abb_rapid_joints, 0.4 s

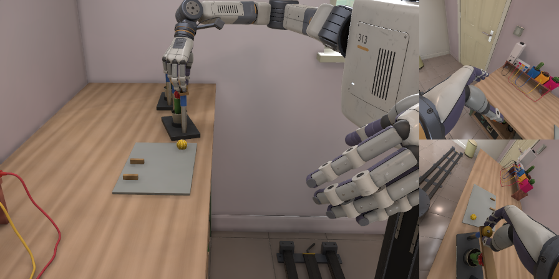R joints 117 91 -115 100 119 -70 -54, 445 -439 169, -1 0 -100, 53 85 0, 25, tips 13 27 124, 24 66 126, 7 68 126, -10 41 63, -22 39 57. L joints 12 50 40 138 65 -99 81, 431 368 326, 53 -58 -62, -73 -68 1, 96, tips 15 12 123, 21 -106 124, 4 -106 125, -13 -107 122, -28 -104 102. Torso joints 669. Base. Camera 650 683 513, -22 -88 -42, -97 25 0
T_ROB_R: MoveAbsJ [117.5,90.8,-114.6,99.6,119.3,-69.8,-53.8], vmax, fine, tool0;
T_ROB_R: g_MoveTo 24.7;
T_ROB_R: Set_thumb [13.4,27.1,124.1];
T_ROB_R: Set_index [24.1,65.9,125.5];
T_ROB_R: Set_middle [7.0,67.7,125.7];
T_ROB_R: Set_ring [-10.3,40.5,62.9];
T_ROB_R: Set_little [-21.6,39.4,56.7];
T_ROB_L: MoveAbsJ [12.2,49.6,40.2,138.2,64.8,-98.8,80.9], vmax, fine, tool0;
T_ROB_L: g_MoveTo 96.0;
T_ROB_L: Set_thumb [15.0,12.0,123.1];
T_ROB_L: Set_index [21.1,-105.7,124.2];
T_ROB_L: Set_middle [4.0,-106.2,125.3];
T_ROB_L: Set_ring [-12.6,-106.9,121.5];
T_ROB_L: Set_little [-28.2,-104.4,102.2];
Set_torso [668.8];
Set_base [0.0,0.0,0.0];

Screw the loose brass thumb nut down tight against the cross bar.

T_ROB_R: MoveAbsJ [117.3,93.2,-113.5,102.7,115.1,-66.5,-45.4], vmax, fine, tool0;
T_ROB_R: g_MoveTo 6.6;
T_ROB_R: Set_thumb [19.6,52.4,115.4];
T_ROB_R: Set_index [22.2,53.7,121.6];
T_ROB_R: Set_middle [5.2,53.1,119.7];
T_ROB_R: Set_ring [-10.3,41.5,60.6];
T_ROB_R: Set_little [-21.0,39.8,55.5];
Set_base [0.0,-0.1,0.0];
